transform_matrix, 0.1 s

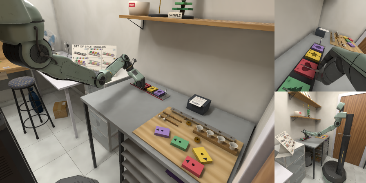R 798 87 38, 32 -3 -95, -9 -100 0, 7, tips 20 38 149, 21 74 151, 8 53 83, -13 49 74. Base. Camera -36 -655 594, 64 60 -48, 70 -71 3
matrix: 0.943 -0.087 0.321 0.798 -0.081 -0.996 -0.030 0.087 0.322 0.003 -0.947 0.038; gripper: 0.007; thumb: 0.020 0.038 0.149; index: 0.021 0.074 0.151; middle: 0.008 0.053 0.083; ring: -0.013 0.049 0.074
base: 0.000 0.000 0.000

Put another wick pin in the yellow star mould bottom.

matrix: 0.943 -0.087 0.320 0.796 -0.082 -0.996 -0.031 0.086 0.322 0.003 -0.947 0.047; gripper: 0.006; thumb: 0.019 0.039 0.149; middle: 0.008 0.053 0.086; ring: -0.013 0.049 0.077
